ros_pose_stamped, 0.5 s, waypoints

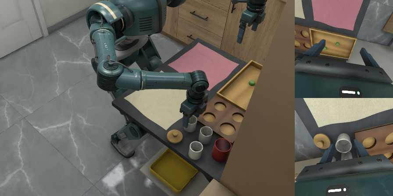R 506 -203 57, -1 -1 -100, 1 100 -1, 63. L 464 213 223, 0 0 -100, 0 100 0, 110. Base. Camera 889 -865 1001, -46 49 -74, 73 68 0
right_pose: {position: {x: 0.5065, y: -0.2027, z: 0.0575}, orientation: {x: -0.004, y: -1.000, z: 0.004, w: 0.005}}
right_gripper: {position: 0.0626}
left_pose: {position: {x: 0.4641, y: 0.2127, z: 0.2228}, orientation: {x: 0.000, y: -1.000, z: 0.000, w: 0.000}}
left_gripper: {position: 0.1100}
base: {forward: 0.0000, left: 0.0000, turn_left: 0.000}

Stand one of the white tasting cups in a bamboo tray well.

right_pose: {position: {x: 0.5064, y: -0.2033, z: 0.0440}, orientation: {x: -0.004, y: -1.000, z: 0.004, w: 0.004}}
left_pose: {position: {x: 0.4638, y: 0.2125, z: 0.2230}, orientation: {x: 0.000, y: -1.000, z: 0.000, w: 0.000}}
base: {forward: -0.0002, left: -0.0002, turn_left: 0.000}
